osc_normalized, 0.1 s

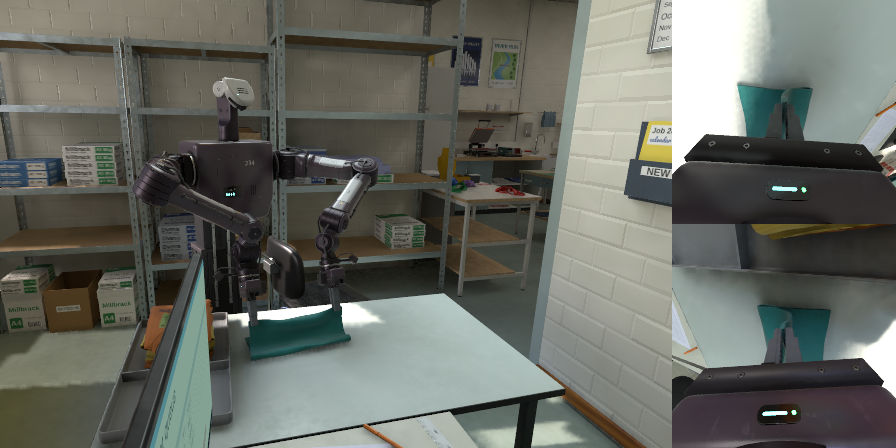R 430 -116 81, 37 -10 -92, -89 24 -39, 5. L 495 140 80, 38 -10 -92, 89 -24 39, 5. Base. Camera 1467 -639 662, -76 60 -24, 62 78 2

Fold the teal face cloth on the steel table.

[0.044, -0.013, 0.045, 0.015, 0.039, 0.005, 0.91, 0.034, -0.004, 0.044, 0.008, 0.045, 0.001, 0.90, 0.000, 0.000, 0.000]
